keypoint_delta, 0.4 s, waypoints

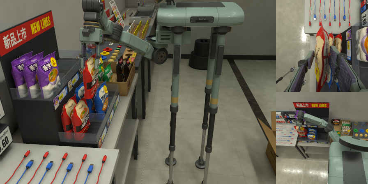R -212 395 1036, -8 94 -33, -99 -4 12, 39. Base. Camera 1568, -1 46 89, 100 3 0

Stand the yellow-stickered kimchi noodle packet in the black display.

R500574466492501499501500498 B500500500
